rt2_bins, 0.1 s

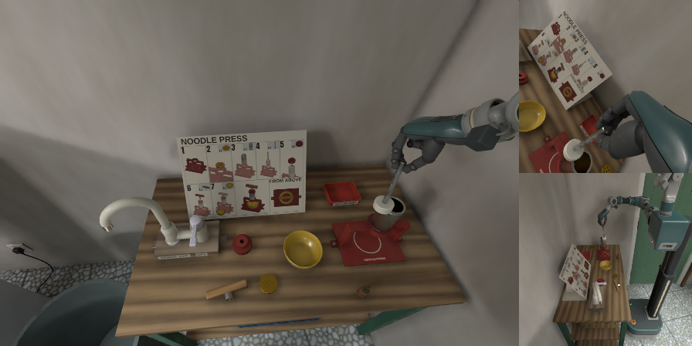R 449 -340 1183, -1 1 -100, 89 45 0, 2, tips 14 38 124, 24 56 127, 6 53 124, -10 43 56, -22 42 51. Base. Camera 130 -12 1542, 66 -5 -75, -7 -100 0

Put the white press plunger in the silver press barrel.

0 130 118 129 127 128 123 255 128 128 128 128 128 128 128 128 128 128 128 128 128 128 128 128 128 128
